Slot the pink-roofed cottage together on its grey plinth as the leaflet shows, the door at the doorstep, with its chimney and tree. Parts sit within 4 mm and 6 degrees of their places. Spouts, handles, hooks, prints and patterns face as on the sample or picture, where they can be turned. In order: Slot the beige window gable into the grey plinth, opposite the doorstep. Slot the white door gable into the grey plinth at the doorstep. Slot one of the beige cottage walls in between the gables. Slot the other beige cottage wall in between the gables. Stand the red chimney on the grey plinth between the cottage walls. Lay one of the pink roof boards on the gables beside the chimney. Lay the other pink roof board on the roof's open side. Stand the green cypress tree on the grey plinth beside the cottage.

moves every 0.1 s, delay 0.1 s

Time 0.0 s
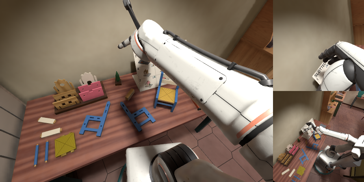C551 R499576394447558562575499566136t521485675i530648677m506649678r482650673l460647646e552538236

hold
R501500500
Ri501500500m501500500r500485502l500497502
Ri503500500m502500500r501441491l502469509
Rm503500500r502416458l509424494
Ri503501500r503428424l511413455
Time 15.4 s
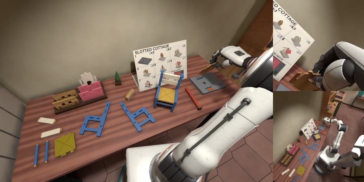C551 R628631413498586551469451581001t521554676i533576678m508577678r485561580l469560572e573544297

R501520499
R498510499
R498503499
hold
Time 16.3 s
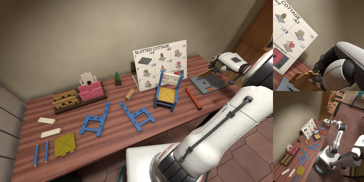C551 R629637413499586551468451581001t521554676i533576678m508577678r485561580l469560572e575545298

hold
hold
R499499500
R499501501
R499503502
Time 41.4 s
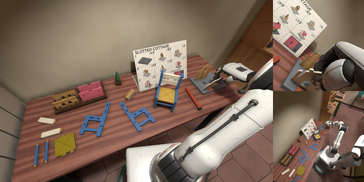C551 R635647396502594535465468588001t521554676i534576678m509576678r486561579l469559572e576545295

R499501506496499500500
R500501507496499501500
R500501507495500501500
R500501506495500501500
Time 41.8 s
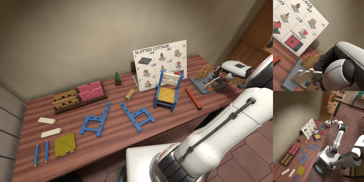C551 R636647399501596528465475590001t521554676i534576678m509576678r486561579l469559572e577546298

R499501506496500501500
R500501506496500501500
R501501506496500501500
R502501505496500501500
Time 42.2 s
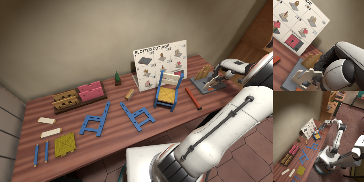C551 R636647401500598522465480591001t521554676i534576678m509576678r486561579l469559572e578548301

R502501505496500501500
R501500506496500501500
R501500506497500501500
R501500505497500502500
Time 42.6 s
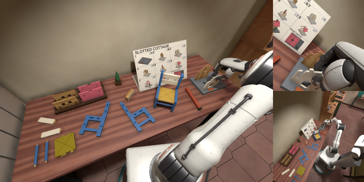C551 R637648404498599516465485592001t521554676i534576678m509576678r486561579l469559572e580551304

R502501504497500502500
R502502504497500501500
R501502503
hold
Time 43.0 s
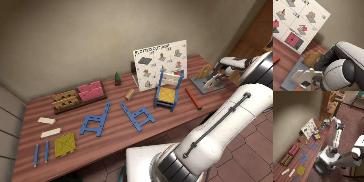C551 R638649405496599511465488593001t521554676i534576678m509576678r486561579l469559572e582554306

R499501499
hold
hold
R499499499
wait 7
Rt501513496i499495498m499493497
Rt500505499i500498500m500497499
Rt500499500i500501500m500501500
Rt500499500i500501500m500501500
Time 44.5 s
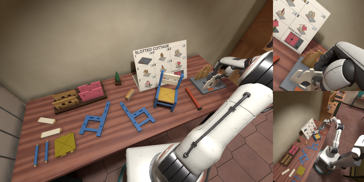C551 R638648406496599511465488593004t521553677i534577679m509577679r486561579l469559572e582554306

Rt500498500i500502500m500502500
Rt500498500i500502500m500502500
Rt500495500i500506500m500506500r500499501l500499501
Rm500507500r500498506l501498505
Rt500498500r500498505l500498504
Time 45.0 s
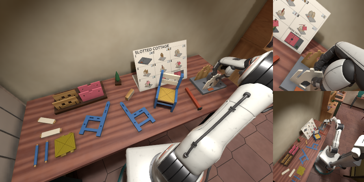C551 R638649406496599511465488593011t521549677i534581678m509582679r486560580l469559573e582554306

Rm500502500r500498509l501498508
Rr500499506l500499505
Rr499500505l501500504
Rr500500503l501500502
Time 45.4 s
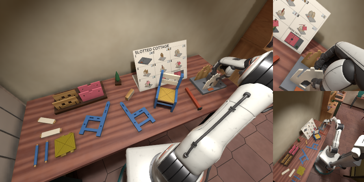C551 R638649406496599511465488593015t521548677i534584678m509585679r486558589l469556581e582554306

Rr500500503l501500502
Rl500500502
Rr500499502l500500502
Rr500499502l500499502
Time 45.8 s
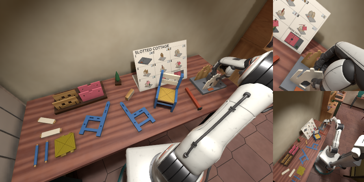C551 R638649406496599511465488593015t521548677i534584678m509585679r486558592l469556583e582554306

Rl501499501
R499498499
R499492499
R499483499
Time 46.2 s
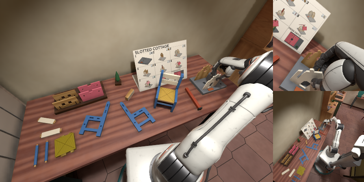C551 R638648406496599511465488593015t521548677i534584678m509585679r486557594l470555584e582554306

R499470499t500497500i499504500m500503500
R498460499
R484459498503499497500
R465465496507498493500
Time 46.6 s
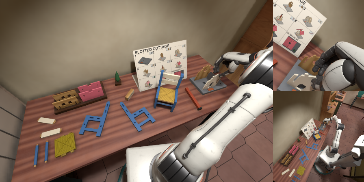C551 R637635406497599512465488593021t521546677i533587678m509588679r486557594l470555584e577549302

R452470496508497492500
R449474496506497494500
R449479498505496497500
R448482499504496498500
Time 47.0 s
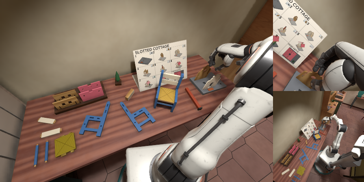C551 R615622405507597524459481589022t521545677i533588678m509588679r486557594l470555584e560537291

R448484499502496499500
R447485499501495499500
R447487500501495500500
R447489500501495500500
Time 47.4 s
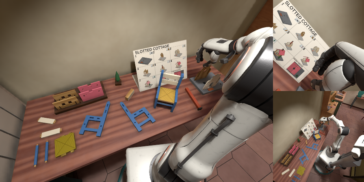C551 R596616405508596527454480586022t521545677i533588678m509588679r486557594l470555584e548533282

R448491500501495501500
R447491499500494501500
R446493499500495501500
R446494500500495502500
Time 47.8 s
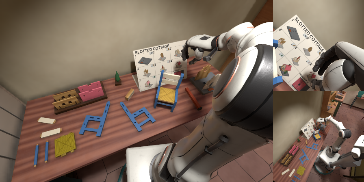C551 R573612405506596528447479582022t521545677i533588678m509588679r486557594l470555584e540531274

R446495500500495502500
R447495499499495502500
R446496499499495502500
R447498499499495502500
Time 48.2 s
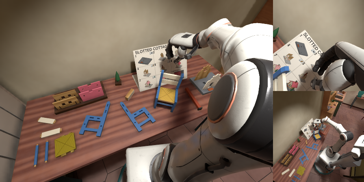C551 R546610405503596527442479579022t521545677i533588678m509588679r486557594l470555584e537531268

R447498499499495502500
R447499499499495502500
R446500498498496502500
R448501498498497502500
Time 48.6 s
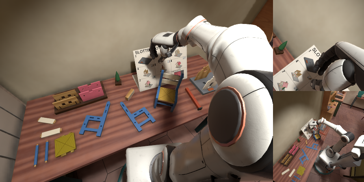C551 R525610404500597525437480575022t521545677i533588679m509588679r486557594l470555584e537531266

R448501498498497502500
R447503497498497502500
R447504497498498501500
R447504497498499501500
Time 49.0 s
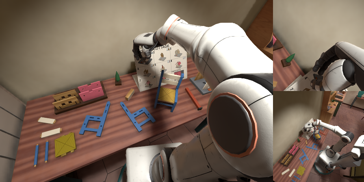C551 R502612403498598521435483574022t521545677i533588679m509588679r486557594l470555584e537531268

R447504496497500501500
R447505496497500501500
R447506495497500501500
R448508495497501501500
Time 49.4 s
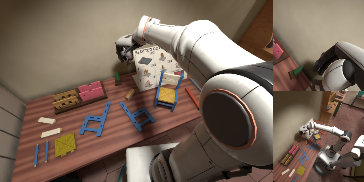C551 R479614401498599516434487574022t521545677i533588679m509588679r486557594l470555584e536531273

R447509494498502501500
R447509494498502500500
R448509493498502500500
R449511492498503500500
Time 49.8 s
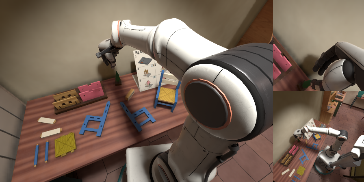C551 R453619397500599511437491577022t521545677i533588679m509588679r486557594l470555584e530532281

R449512491498504500500
R449512491498504499500
R450513490498504499500
R450515489499505500500
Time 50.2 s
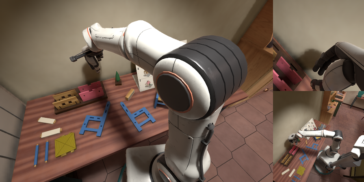C551 R431624393503600508441496581022t521545677i533588679m509588679r486557594l470555584e519535289

R451516488499505500500
R452516487500505499500
R452517486500506500500
R453518485501506500500
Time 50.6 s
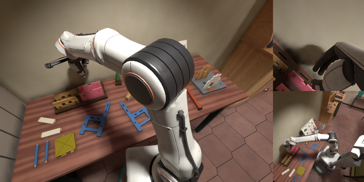C551 R409632387505600506449498586022t521545677i533588679m509588679r486557594l470555584e505541295

R454519484501505500500
R454520482501505500500
R458520483502505501500
R462520483502504501500
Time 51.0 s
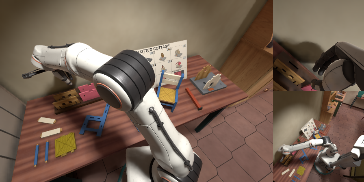C551 R392640381507600506455498589022t521545677i533588679m509588679r486557594l470555584e491550297

R470516486502503501500
R478511490501503501500
R489505495
R497501497
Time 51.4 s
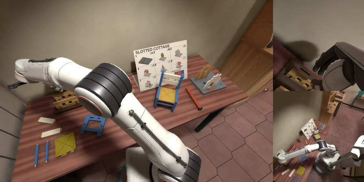C551 R380647376507600507460496591022t521545677i533588679m509588679r486557594l470555584e483556297

hold
hold
hold
hold
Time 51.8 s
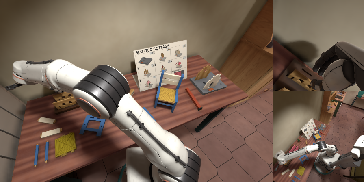C551 R379647376506600508460496591022t521545677i533588679m509588679r486557594l470555584e483556297

hold
R503499499
hold
R502498500
R501498500
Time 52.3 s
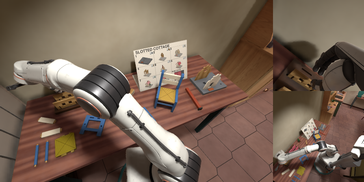C551 R380647376506600508460496591022t521545677i533588679m509588679r486557594l470555584e483556297

hold
R501500499
R501507499501500500500
R500514498
R500521498501500501500
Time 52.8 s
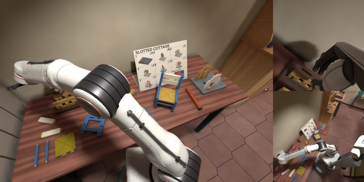C551 R380649376506599508460495591022t521545677i533588679m509588679r486557594l470555584e482557297

R500522499
R501520500
R501514500
R501507499
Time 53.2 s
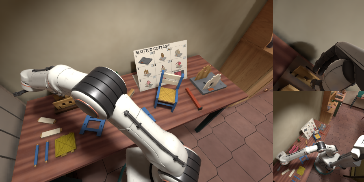C551 R379659376505599509460494591022t521545677i533588679m509588679r486557594l470555584e480559298

hold
R501499499
hold
Rt500504500i500496500m500496500
Rt500506500i500494500m500493500
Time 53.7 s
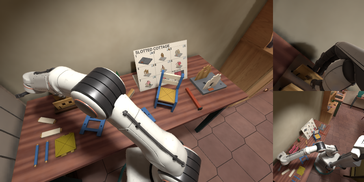C551 R379660376505599509460494591021t521546677i533587679m509587679r486557594l470555584e480559298

Rt500506499i500493499m500493499
Rt500506499i500493499m500493499
Rt500505500i500494500m500494500
Rt500503500m500495500
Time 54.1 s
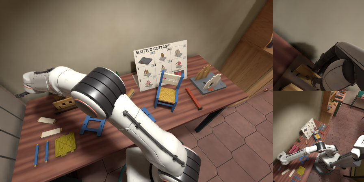C551 R379660376505599509460494591006t521552676i533580678m509579678r486557594l470555584e480559298

Rt500498500i500495500m499499500
Rt501506498i499496499m499496498r500500499
Rt502521493i498491496m499490495r500500496l500501497
Rt504534486i497487493m499485492l501500496
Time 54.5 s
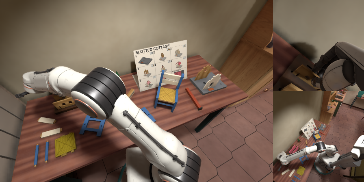C551 R379660376505599509460494591003t521552676i533576678m509576678r486557594l470555584e480559298

R501498499t504536484i497484492m499483491r500500496l501501496
R501493499i496483493r500500496l501501496
R501487499t504534485m498482491r500500496
R501482500r500501496l500501497
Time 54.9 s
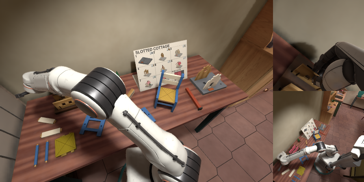C551 R379658376505599509460494591000t522555676i534576678m511576678r486557588l470557579e481558297

R501479500r500501496l500501497
R501472499
R502466499r499501496l500501497
R501464499
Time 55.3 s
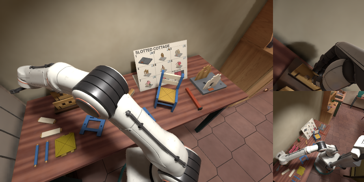C551 R379646376505599509460494591000t522555676i533576678m511576678r486558583l470558575e483555296

R501465499r499501497l500501497
R501472499
R502479499r500502498
R501488500
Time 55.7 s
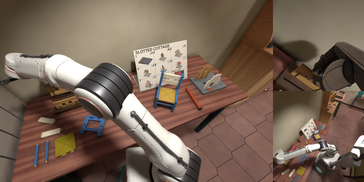C551 R379635376505599509460494591000t522555676i533576678m511576678r486559580l469559573e485553295

hold
hold
hold
R512496501501503502500
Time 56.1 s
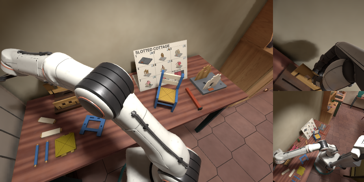C551 R379634376505599509460494591000t522555676i533576678m511576678r486560580l469559572e485553295

R523493503502506504500
R535489505504508507500
R543487506505511508500
R550486508505513509500
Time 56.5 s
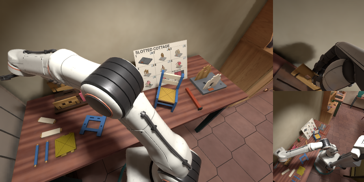C551 R390631378499599513469487594000t522555676i533576678m511576678r486560580l469559572e497544291

R553485509504514509500
R553485509504515509500
R553485509504515508500
R551486510504515507500
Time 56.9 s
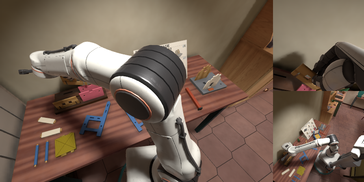C551 R411624383487597520492478597000t522555676i533576678m511576678r486560580l469559572e512536285

R552485511504516506500i497484493m496482490r499501499
R551485510503516506500
R552485511503516507500
R552485511503516506500m502483491
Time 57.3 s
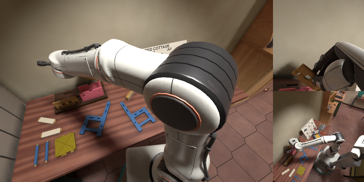C551 R432618388481594529517474595000t521555676i534577678m504575678r485561579l469559572e524533278

R552485512503516506500
R551485512503516506500
R551486512503517505500
R551486512503517505500
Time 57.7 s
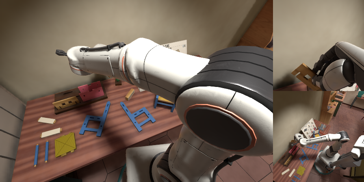C551 R454612394479590537541473587000t522555676i534577678m506575678r485561579l469559572e532531273

R551486513503516505500t502534486i496483493r500501500
R551486513503516505500
R551487513502516504500
R550487513502516503500
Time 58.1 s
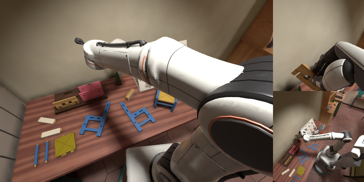C551 R478606400481587546564475572000t522556676i534577678m506576678r486561579l469559572e537531269

R550488514502516503500
R550490514502515502500
R551490513502514502500t501533485i496482492
R551491512501513501500
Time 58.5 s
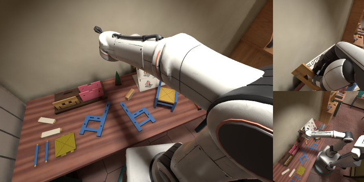C551 R500601407488585552579477557000t522556676i534577678m506576678r486561579l469559572e538531267

R551493512500513500500
R551496512499512499500
R552497511499511498500
R552498510498510497500
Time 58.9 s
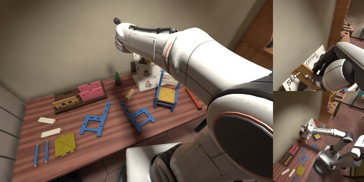C551 R522600412496585552587478543000t522556676i535577678m506576678r486561579l469559572e538531267

R552501509497509497500
R553503508496508496500
R553504507495507496500
R552506506494506496500t500533485m501482490
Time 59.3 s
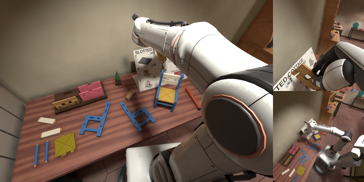C551 R543601415504588548591477535000t522556676i535577678m506576678r486561579l469559572e537531271

R552509505493505496500
R552510503492504495500
R553511502492504496500
R551511501491504497500t499534485m497483491
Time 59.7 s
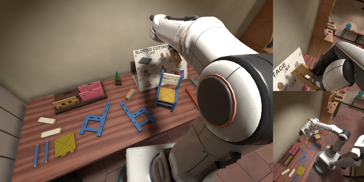C551 R565605417511592537591476533000t522555676i535576678m511576678r486561579l469559572e537531278

R552512500490503497500
R552513500490502497500
R551514499490501498500
R552515498489501499500
